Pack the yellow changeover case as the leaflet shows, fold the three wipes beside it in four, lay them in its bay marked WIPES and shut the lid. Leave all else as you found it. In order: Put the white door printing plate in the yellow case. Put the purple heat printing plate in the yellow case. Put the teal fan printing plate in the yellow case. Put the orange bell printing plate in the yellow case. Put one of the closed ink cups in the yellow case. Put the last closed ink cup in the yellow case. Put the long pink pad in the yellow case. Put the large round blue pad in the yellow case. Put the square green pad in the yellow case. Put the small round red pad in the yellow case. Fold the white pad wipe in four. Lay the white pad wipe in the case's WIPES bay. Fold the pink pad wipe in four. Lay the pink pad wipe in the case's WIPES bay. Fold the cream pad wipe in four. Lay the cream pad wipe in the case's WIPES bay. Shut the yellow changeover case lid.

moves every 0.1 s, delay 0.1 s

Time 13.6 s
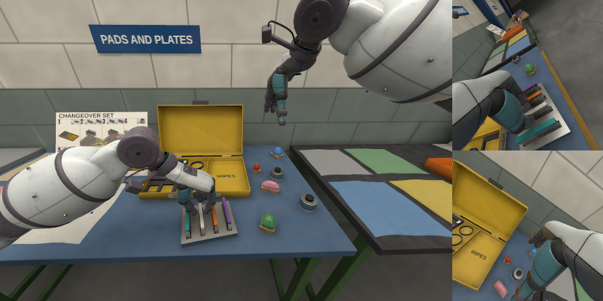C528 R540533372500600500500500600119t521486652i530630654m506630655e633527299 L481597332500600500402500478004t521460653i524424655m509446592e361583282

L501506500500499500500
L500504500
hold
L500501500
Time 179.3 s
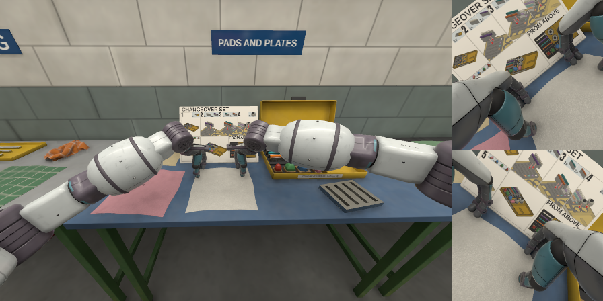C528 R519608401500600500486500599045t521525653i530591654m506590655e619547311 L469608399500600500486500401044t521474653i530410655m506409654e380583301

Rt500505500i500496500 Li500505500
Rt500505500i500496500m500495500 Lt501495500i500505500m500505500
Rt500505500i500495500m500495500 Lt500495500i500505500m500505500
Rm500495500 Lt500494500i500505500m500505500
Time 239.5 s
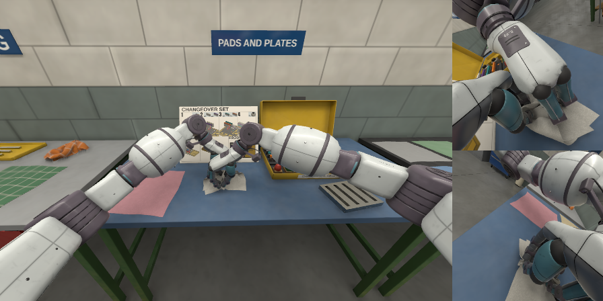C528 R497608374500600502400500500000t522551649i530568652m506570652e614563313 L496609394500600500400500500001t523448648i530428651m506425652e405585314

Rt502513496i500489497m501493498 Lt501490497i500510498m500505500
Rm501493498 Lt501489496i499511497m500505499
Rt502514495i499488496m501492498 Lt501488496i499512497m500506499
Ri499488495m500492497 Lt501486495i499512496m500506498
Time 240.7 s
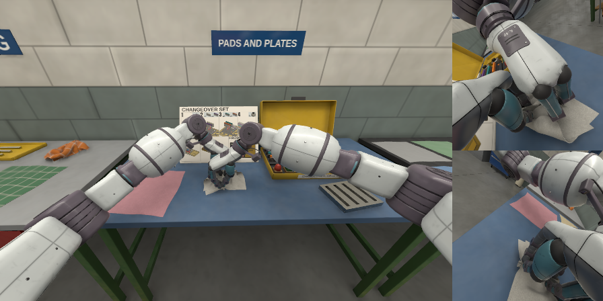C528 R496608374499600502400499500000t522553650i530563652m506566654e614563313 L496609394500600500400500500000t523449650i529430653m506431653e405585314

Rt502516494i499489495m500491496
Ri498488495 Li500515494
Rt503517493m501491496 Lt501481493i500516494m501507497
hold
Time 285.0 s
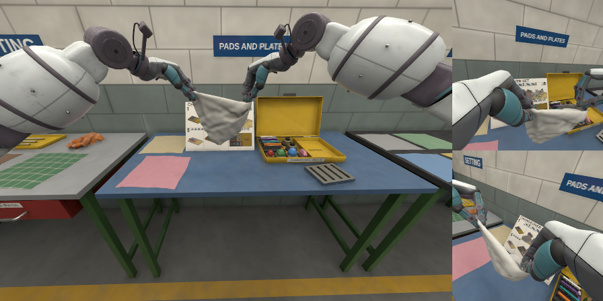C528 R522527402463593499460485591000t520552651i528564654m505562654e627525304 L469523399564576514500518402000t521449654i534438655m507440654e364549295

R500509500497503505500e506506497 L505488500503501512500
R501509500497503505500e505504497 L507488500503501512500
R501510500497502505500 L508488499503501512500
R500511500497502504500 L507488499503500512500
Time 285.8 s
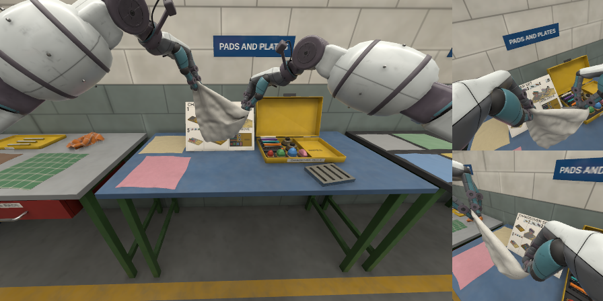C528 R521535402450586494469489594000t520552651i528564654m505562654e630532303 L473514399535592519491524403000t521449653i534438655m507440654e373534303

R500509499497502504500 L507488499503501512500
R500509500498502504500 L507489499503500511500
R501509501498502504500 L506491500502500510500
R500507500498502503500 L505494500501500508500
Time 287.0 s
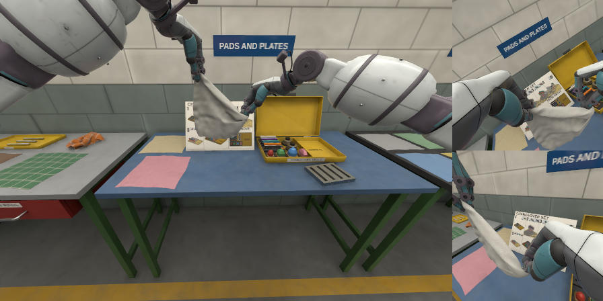C528 R520540401443582492474491596000t520552651i528564654m505563654e632536301 L476507399513596523483525405000t521449653i534438655m507440654e381521307

hold
hold
Rt504519493i501486494m501493496
Rt503505498i501497498m501504499
Rt501483502i501514501m500520500
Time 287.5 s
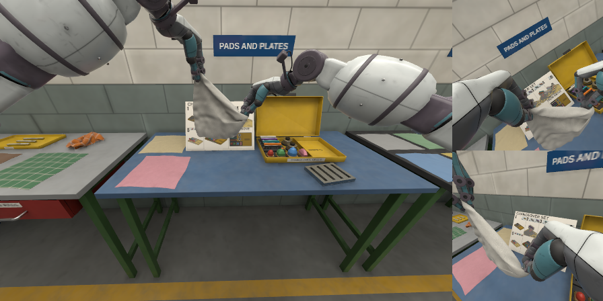C528 R520540401443582492474491596000t520553651i528564654m505563654e632536301 L476507399513596523483526405000t521449653i534438655m507440654e381521307

Rt501473504i501529501m501526501
Rt502474503i501525502m500529501
Rt500479501i501520500m500516500
Rm500508499
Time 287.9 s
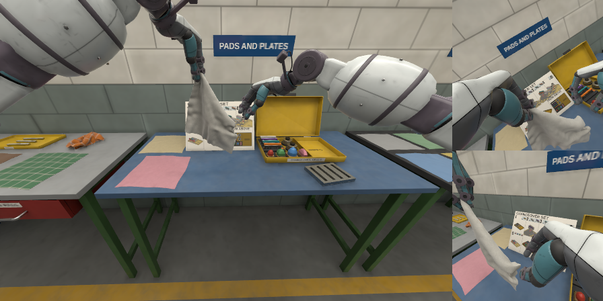C528 R520540401443582492474491596037t522531654i529588655m506588655e632536301 L476507399513596523483526405000t521449653i534438655m507440654e381521307

Rt499494500
Rt500498500m500501500
hold
hold
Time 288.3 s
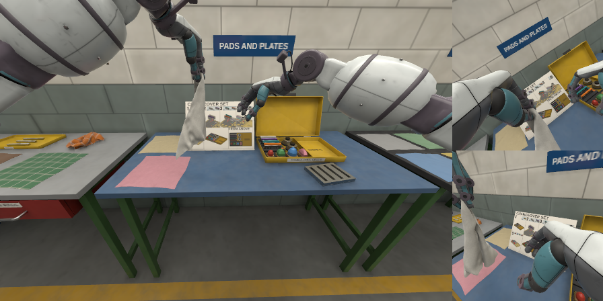C528 R520540401443582492474491596056t521520654i530596655m506596654e632536301 L476507399513596523483526405000t521449653i534438655m507440654e381521307

hold
hold
hold
hold
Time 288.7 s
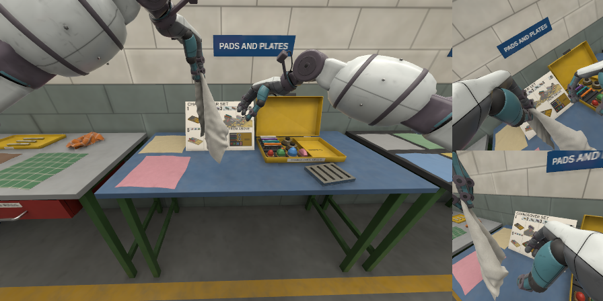C528 R520540401443582492474491596056t521520653i530596655m506596654e632536301 L476507399513596523483525405000t521449653i534438655m507440654e381521307

hold
R501500500499500501500
R503499499499501502500
R505499499498502503500
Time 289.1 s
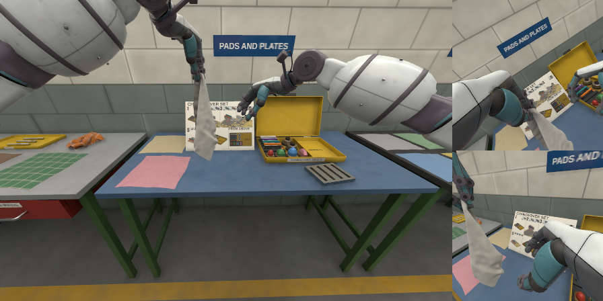C528 R521540401442581492474492596056t521520653i530596655m506596654e633537301 L476507399513596523483525405000t521449653i534438655m507440654e381521307

R509498499498503506500
R512497499497503508500
R514498499496504510500
R513499498496504511500
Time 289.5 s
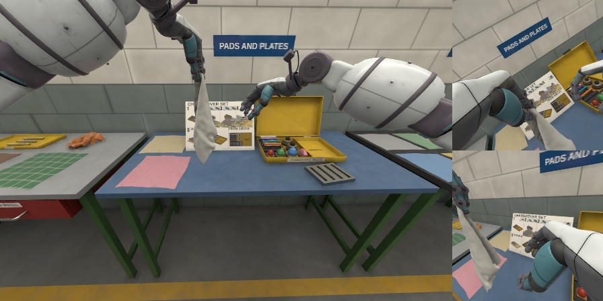C528 R524539401435575491479493598056t521520653i530596655m506596654e637540298 L476507399513596523483526405000t521449653i534438655m507440654e381521307

R511505498496504511500
R507510499497503512500e511515489
R505513499498502513500e512517487
R505513499498502513500e511519487
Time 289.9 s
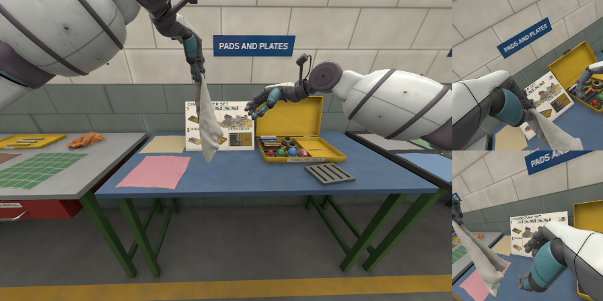C528 R527540400423563492485495599056t521520653i530596655m506596654e642546293 L476507399513596523483526405000t521449653i534438655m507440654e381521307

R505514499498503512500
R504514499498503512500
R503515499498502513500
R504514500498502513500
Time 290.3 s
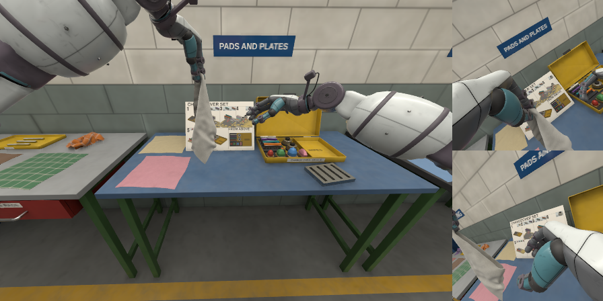C528 R529545400414550493490495599056t521520653i530596655m506596654e644552289 L476507399513596523483526405000t521449653i534438655m507440654e381522307

R505514499498502513500
R504514498498502513500
R503515498498503513500
R503514499498503512500
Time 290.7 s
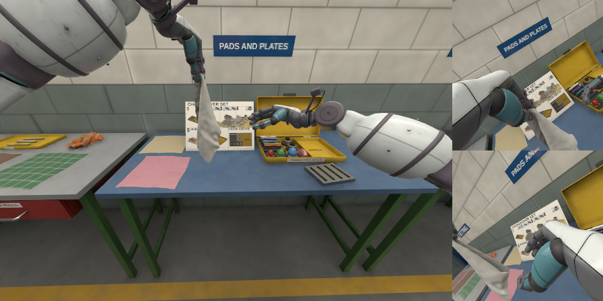C528 R530550399406533495493497600056t521520653i530596655m506596654e646562285 L476507399513596523483525405000t521449653i534438655m507440654e381522307

R503514499498502512500
R503514499498502513500
R503514499498502512500e499524492
R503512499499502510500
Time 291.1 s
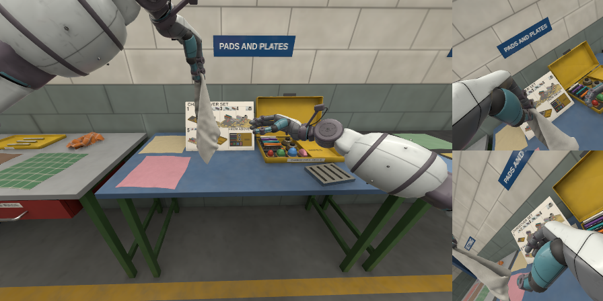C528 R531555399401516498498499600056t522520653i530596655m506596654e647572281 L476507399513596523483526405000t521449653i534438655m507440654e381522307

R502508499499502508500
R500506499499501505500
R500503500
R500501500500500501500
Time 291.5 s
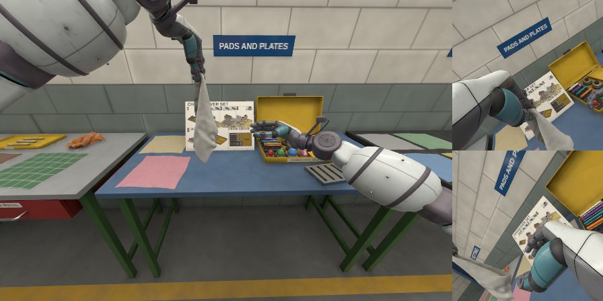C528 R532558399400505500500500600056t521520653i530596655m506596654e646579279 L476507399513596523483526405000t521449653i534438655m507440654e381521307

hold
hold
hold
hold
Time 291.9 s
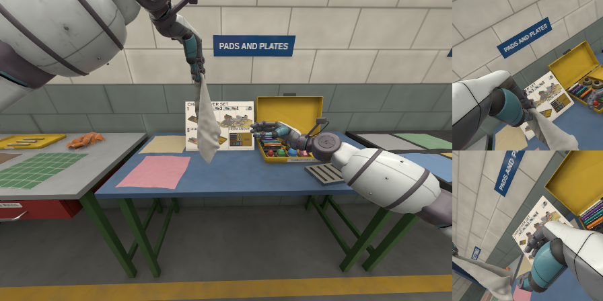C528 R532558399400504500500500600056t521520653i530596655m506596654e646580278 L476507399513596523483525405000t521449653i534438655m507440654e381521307

hold
hold
hold
hold
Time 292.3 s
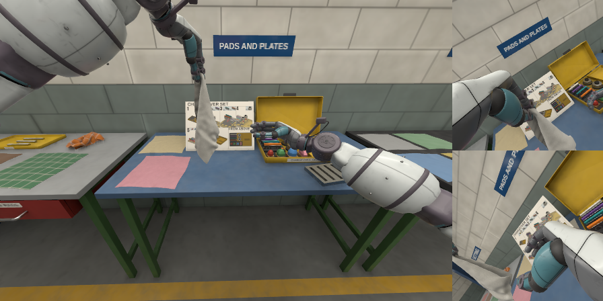C528 R532558399400504500500500600056t521520653i530596655m506596654e646580278 L476507399513596523483525405000t521449653i534438655m507440654e381521307

hold
hold
hold
hold
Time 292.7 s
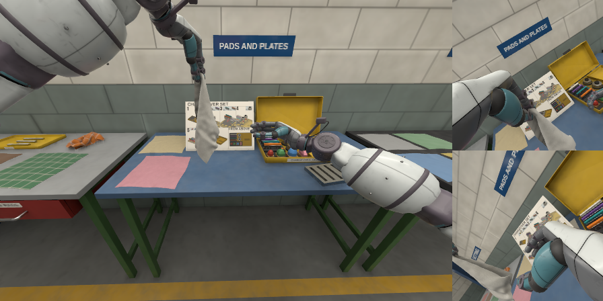C528 R532558399400504500500500600056t521520653i530596655m506596654e646580278 L476507399513596523483525405000t521449653i534438655m507440654e381521307

hold
hold
hold
hold
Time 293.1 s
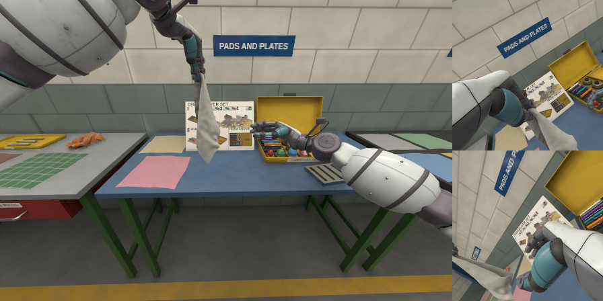C528 R532558399400504500500500600056t521520653i530596655m506596654e646580278 L476507399513596523483525405000t521449653i534438655m507440654e381521307

hold
hold
hold
hold
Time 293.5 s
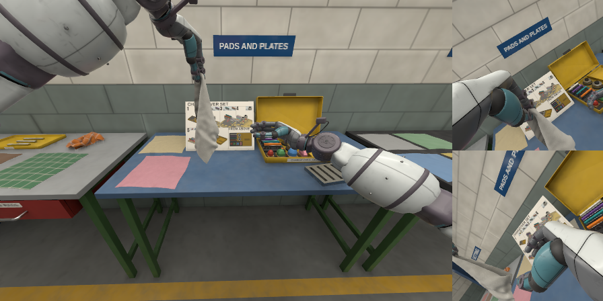C528 R532558399400504500500500600056t521520653i530596655m506596654e646580278 L476507399513596523483525405000t521449653i534438655m507440654e381521307

hold
hold
hold
hold
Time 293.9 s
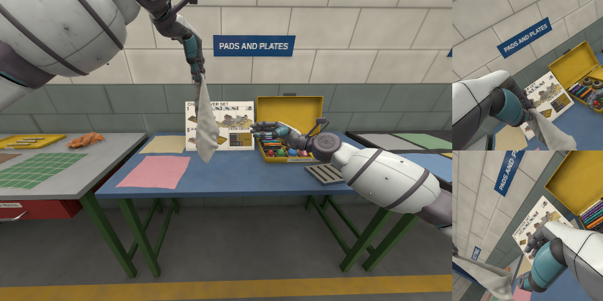C528 R532558399400504500500500600056t521520653i530596655m506596654e646580278 L476507399513596523483525405000t521449653i534438655m507440654e381521307

hold
hold
hold
hold
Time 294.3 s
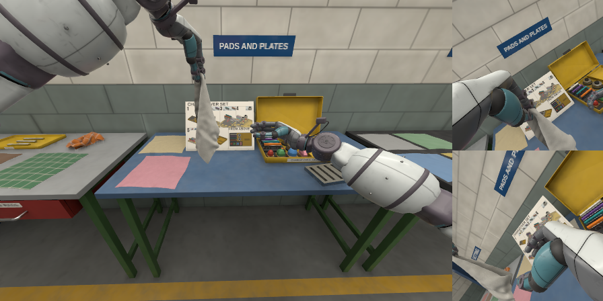C528 R532558399400504500500500600056t521520653i530596655m506596654e646580278 L476507399513596523483525405000t521449653i534438655m507440654e381521307

hold
hold
hold
Re497508500
R499500500e493517500
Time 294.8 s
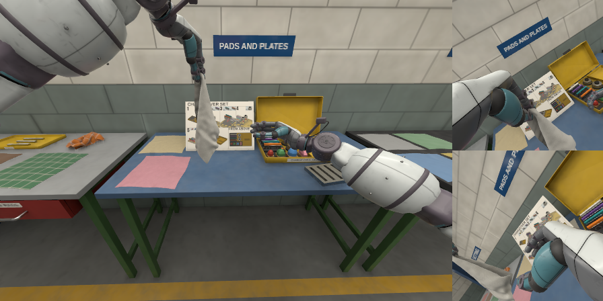C528 R532558399400504500500500600056t522520653i530596655m506596654e646581278 L476507399513596523483526405000t521449653i534438655m507440654e381521307

Re490523500
Re488525500
Re486527500
Re484528500
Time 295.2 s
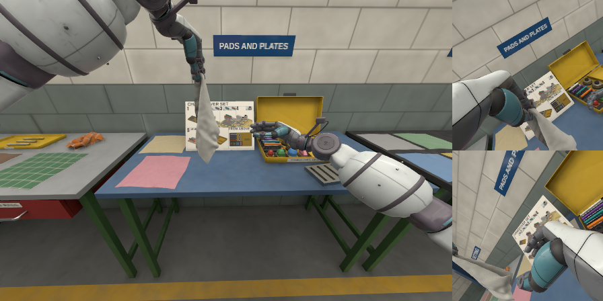C528 R532558399400504500500500600056t521520653i530596655m506596654e641591278 L476507399513596523483525405000t521449653i534438655m507440654e381521307

Re482529501
Rt500502500i500499500m500499500e480529501
R499500500499500501500t500504500i500496500m500496500e484522501 L500500500500501500500
R497499499499501501500t500506499i500497500m500499500e491512500 L500500501500503500500
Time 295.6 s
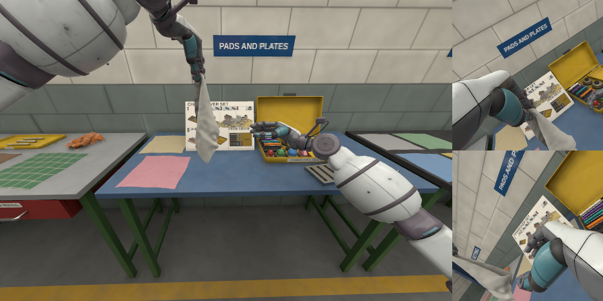C528 R532559399400504500500500600055t522521653i530596655m506596654e635600278 L476507399513596523483526405000t521449653i534438655m507440654e381522307

R495499498498502500500t500501500i500499500e499501500 L499500503500505500500
R493500498497503499500t500501500i500498500m500498500e505494500 L499500505501507500500
R491500498496504499500t500505500i500496500e507490501 L499500505500509500500
R490500498496504500500t499500500i500499500m500499500e508489500 L500501506500510500500
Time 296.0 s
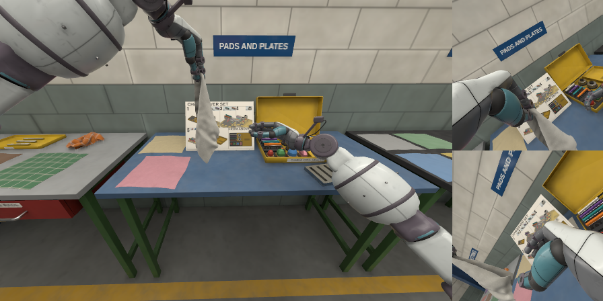C528 R529559398400505505505505600047t522524653i530592655m506593654e635601278 L476507400515596522473526407000t521449653i534438655m507440654e381523307

R489499497496504500500t500499500m500499500 L500500506500511500500
R490500497495504499500t500498500i500501500 L499501506500511500500
R490499497495504499500 L499500506500510500500
R490499497496504500500 L499500506500510500500
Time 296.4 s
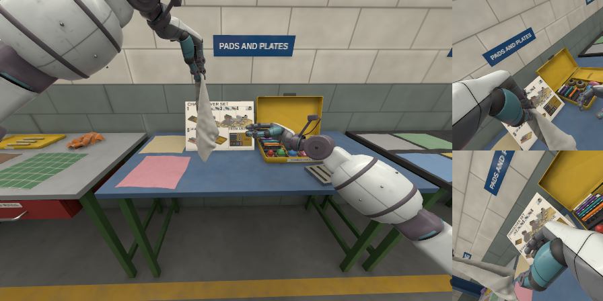C528 R525558398401505510511512599047t521524653i530592655m506592654e637597279 L476507403518596519459525412000t521449653i534438655m507439654e382525308

R489500497496504500500e499498503 L500500507500510499500
R489500498495504499500 L500500507500510499500
R489500498495504499500 L499500506500511500500
R490499497495505499500 L500500506500511500500
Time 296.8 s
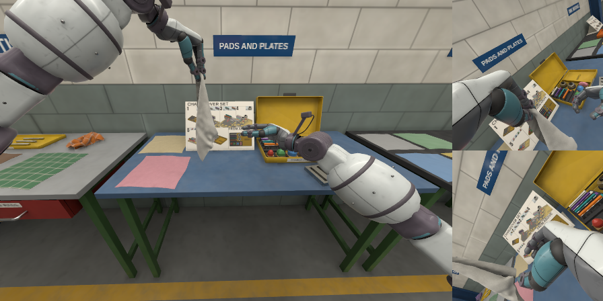C528 R521558397401507515516518597047t521525653i530592655m506592654e636597280 L476507405522596517448526419000t520449653i534438655m507439654e383527310

R490500497496505499500 L500500506500510500500
R489499497496504500500e494504504 L500500506500510500500e507499504
R489500498495504500500e491504507 L499500506500510500500
R489499497495504499500e490504508 L500500506500510500500
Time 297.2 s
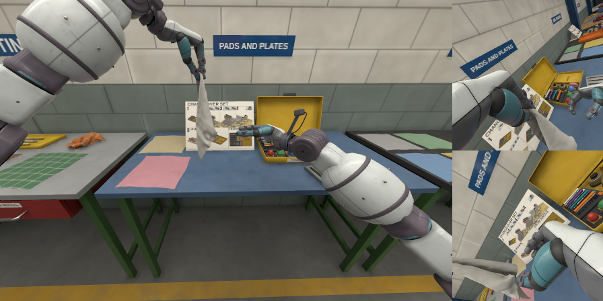C528 R517558396403508522523524594047t521525653i530592655m506592654e633599282 L476507407524596513436526428000t520449653i534439655m507439655e386528312

R489500497495504499500e489505508 L500501507500511500500
R490499498496505499500e489503508 L500501507500511500500
R489499498496505499500 L500500507500510500500
R489499498496504500500 L500500506500510500500
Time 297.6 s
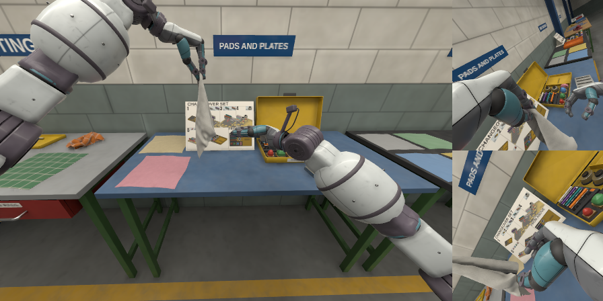C528 R513558395405511528530530591047t521525653i530592655m506592654e628601285 L476507410526596509425526439000t520449653i534439655m507438655e391528314

R489500498495504500500 L499500506500510500500
R489500498495504499500 L500500506500510500500
R490499497496504499500 L500500506500510501500
R492499498496504499500 L500500506500509501500
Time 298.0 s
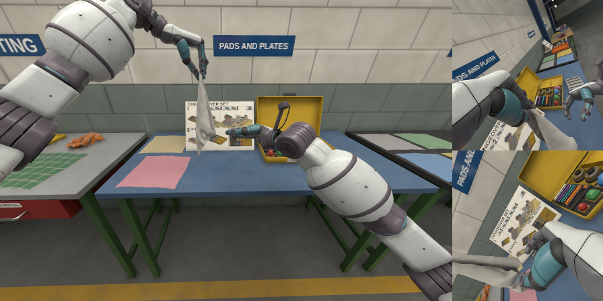C528 R508558395406514533535536587047t521525653i530592655m506592654e623602289 L476507412527596506417526451000t520449653i534439655m507438655e397527317

R493500498497503500500 L500500504499507500500
R495500499498502500500 L500500503500505500500
R497500499
hold
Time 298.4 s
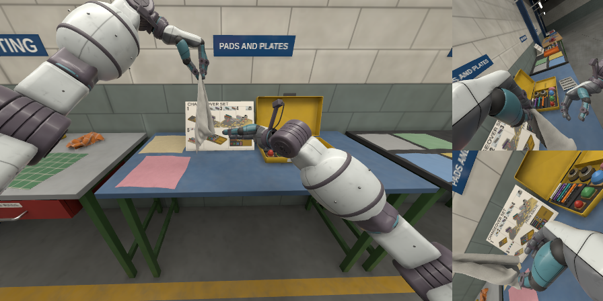C528 R506558394408515536539539584047t521525653i530592655m506592654e620603292 L476507414527596503412526459000t520448653i534439655m507439655e403525320

hold
hold
hold
hold
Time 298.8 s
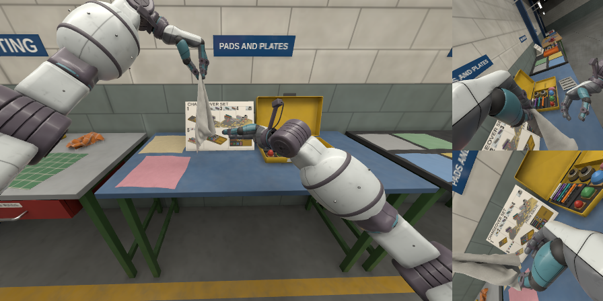C528 R506558394408515536539539584047t521525653i530592655m506592654e619603292 L476507414527596503413526459000t520448653i534439655m507439655e403525320

hold
hold
hold
hold
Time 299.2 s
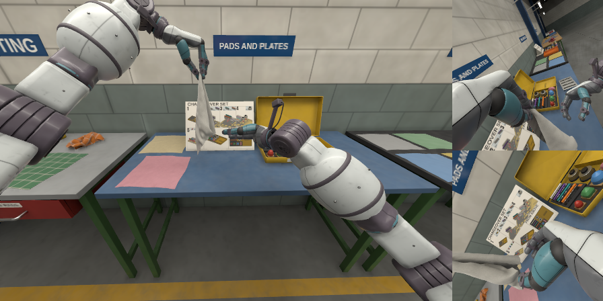C528 R506558394408515536539539584047t521525653i530592655m506592654e620603292 L476507414527596503413526459000t520448653i534439655m507439655e403525320

hold
hold
hold
hold
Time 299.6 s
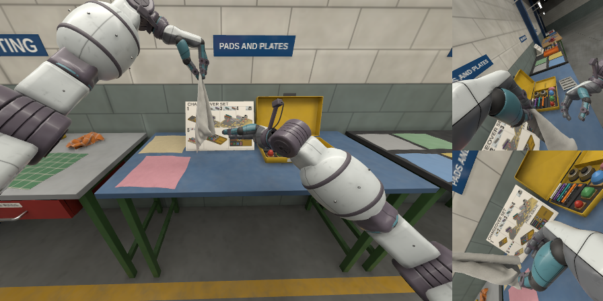C528 R506558394408515536539539584047t521525653i530592655m506592654e620603292 L476507414527596503413526459000t520448653i534439655m507439655e403525320

hold
hold
hold
hold
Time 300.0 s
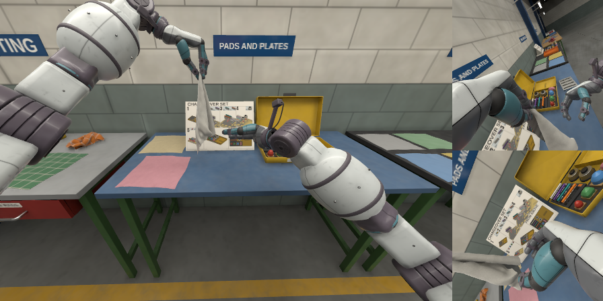C528 R506558394408515536539539584047t521525653i530592655m506592654e620603292 L476507414527596503413526459000t520448653i534439655m507439655e403525320

hold
hold
hold
hold
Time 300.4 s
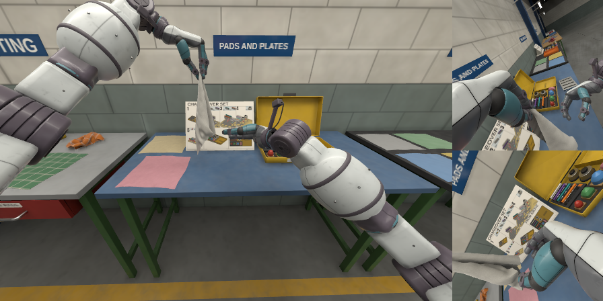C528 R506558394408515536539539584047t521525653i530592655m506592654e620603292 L476507414527596503413526459000t520448653i534439655m507439655e403525320

hold
hold
hold
hold
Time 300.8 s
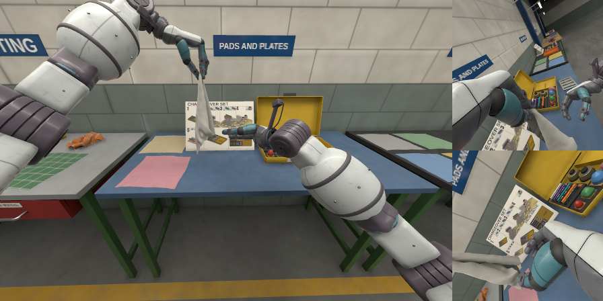C528 R506558394408515536539539584047t521525653i530592655m506592654e620603292 L476507414527596503413526459000t520448653i534439655m507439655e403525320

hold
hold
hold
hold
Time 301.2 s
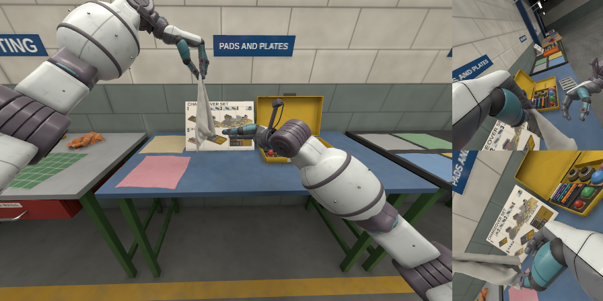C528 R506558394408515536539539584047t521525653i530592655m506592654e620603292 L476507414527596503413526459000t520448653i534439655m507439655e403525320

hold
hold
hold
hold
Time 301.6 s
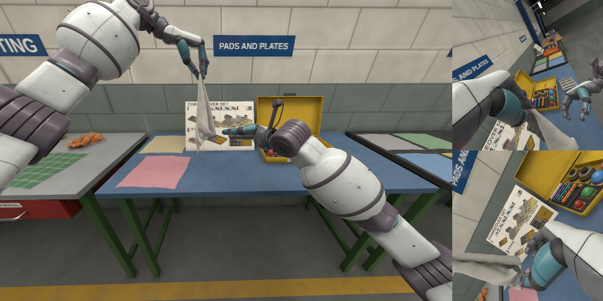C528 R506558394408515536539539584047t521525653i530592655m506592654e620603292 L476507414527596503413526459000t520448653i534439655m507439655e403525320

hold
hold
hold
hold
hold
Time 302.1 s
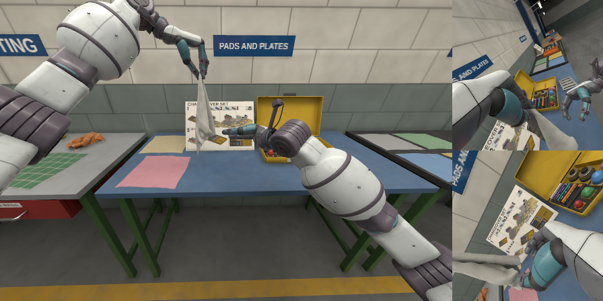C528 R506558394408515536539539584047t521525653i530592655m506592654e620603292 L476507414527596503413526459000t520448653i534439655m507439655e403525320

hold
hold
hold
hold
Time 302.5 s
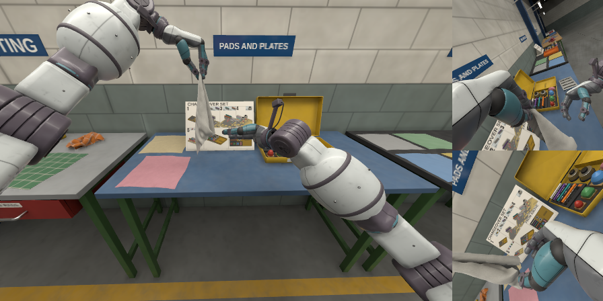C528 R506558394408515536539539584047t521525653i530592655m506592654e620603292 L476507414527596503413526459000t520448653i534439655m507439655e403525320

hold
hold
hold
hold
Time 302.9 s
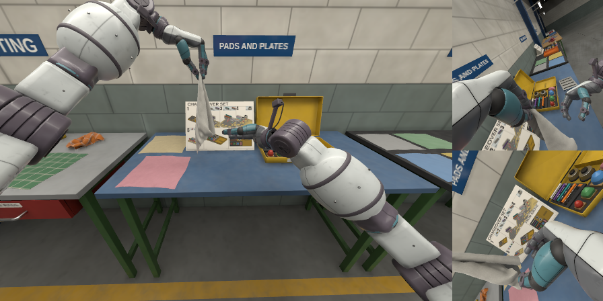C528 R506558394408515536539539584047t521525653i530592655m506592654e620603292 L476507414527596503413526459000t520448653i534439655m507439655e403525320

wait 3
R497501501t500501500i500499500m500499500
R493502503t500504500i500496500m500496500
R489504504t500505500i500495500m500495500
R485505505t500501500i500499500m500501500e490500508
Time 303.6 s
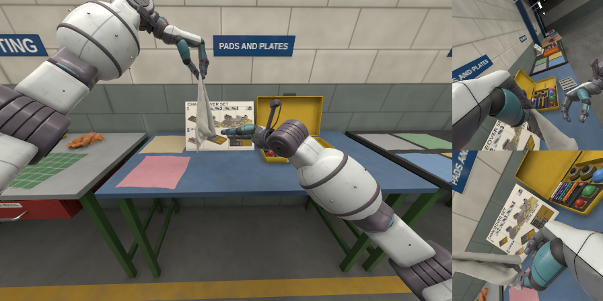C528 R503559395408515536539539584041t522528653i530589655m506588654e617604293 L476507414527596503413526459000t520448653i534439655m507439655e403525320

R482506506t500506499i500497499m500499499
R481506507t499500500i500499500m500499500
R480507507t500501500m500499500
R480505508t501506499i500495500m500498500
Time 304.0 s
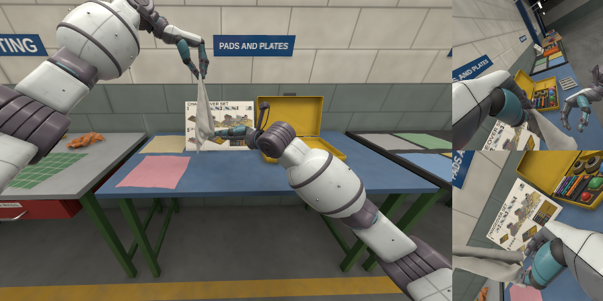C528 R496561397408515536539539584037t521530653i530587654m506588654e613604296 L476507414527596503413526459000t520448653i534439655m507439655e403525320

R480504508t500500501i500499500m500499500
R480504508t500502500i500499500
R482504508t500497501i500502501e485499509
R484503506t500498500i500501500
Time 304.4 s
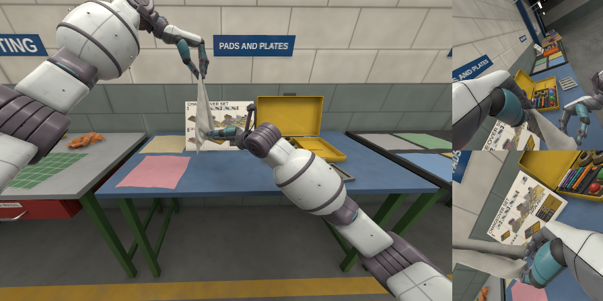C528 R487563401408515536539539584034t522532653i530585655m506587654e603606301 L476507414527596503413526459000t520448653i534439655m507439655e403525320

R488501505i500501500
R492502503 L501500500
R496501501
hold
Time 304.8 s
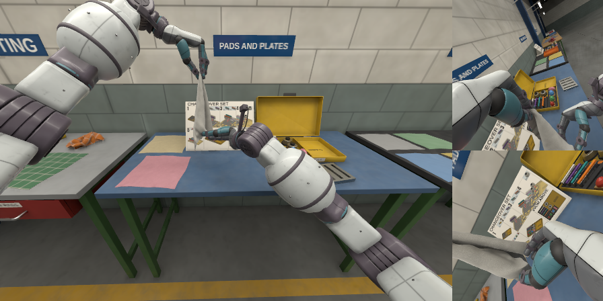C528 R483564403408515536539539584036t521530653i530586655m506587654e600606302 L476507414527596503413526459000t520448653i534439655m507439655e403525320

R500500500
hold
hold
hold
